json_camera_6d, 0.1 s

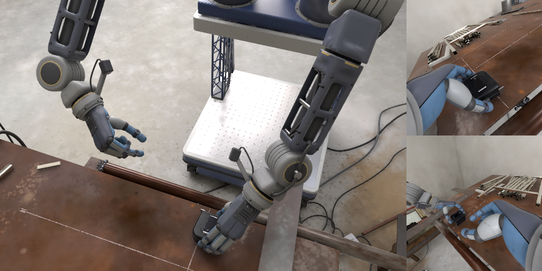R -131 20 762, 82 38 42, -2 77 -64, 13, tips 13 22 105, 12 57 105, 5 37 63, -8 34 56. L 21 197 785, -45 46 77, 45 -63 64, 65, tips 13 -1 105, 18 -80 106, 3 -79 105, -11 -77 102. Camera 1470, -1 -64 -77
{"right": {"position": [-0.131, 0.020, 0.762], "rotation": [0.565, -0.519, -0.641, -0.024, 0.767, -0.641], "gripper": 0.013, "thumb": [0.013, 0.022, 0.105], "index": [0.012, 0.057, 0.105], "middle": [0.005, 0.037, 0.063], "ring": [-0.008, 0.034, 0.056]}, "left": {"position": [0.021, 0.197, 0.785], "rotation": [-0.775, -0.627, -0.075, 0.447, -0.629, 0.636], "gripper": 0.065, "thumb": [0.013, -0.001, 0.105], "index": [0.018, -0.080, 0.106], "middle": [0.003, -0.079, 0.105], "ring": [-0.011, -0.077, 0.102]}}

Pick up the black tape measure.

{"right": {"position": [-0.129, 0.025, 0.760], "rotation": [0.565, -0.519, -0.641, -0.023, 0.767, -0.641], "gripper": 0.013, "thumb": [0.013, 0.021, 0.105], "index": [0.012, 0.057, 0.105], "middle": [0.005, 0.037, 0.063], "ring": [-0.008, 0.034, 0.056]}, "left": {"position": [0.020, 0.191, 0.780], "rotation": [-0.775, -0.627, -0.075, 0.447, -0.629, 0.636], "gripper": 0.050, "thumb": [0.014, -0.024, 0.103], "index": [0.018, -0.068, 0.107], "middle": [0.003, -0.070, 0.105], "ring": [-0.010, -0.073, 0.102]}}
